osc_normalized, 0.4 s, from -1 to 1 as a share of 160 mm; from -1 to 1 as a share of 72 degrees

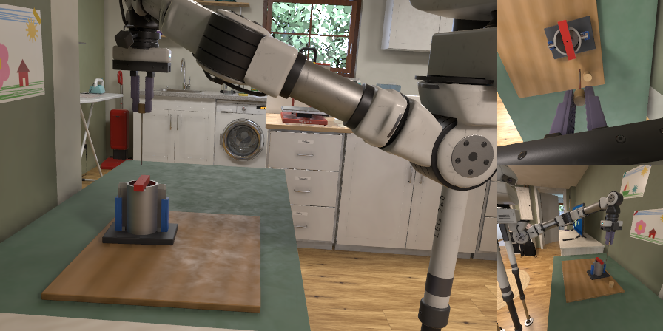R 711 -382 277, 0 -1 -100, 99 -15 1, 14. Base. Camera 671 621 372, -19 -96 -21, -98 18 5

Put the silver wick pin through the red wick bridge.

[-0.013, 0.368, -0.019, -0.007, 0.003, 0.000, 1.00, 0.000, 0.000, 0.000]
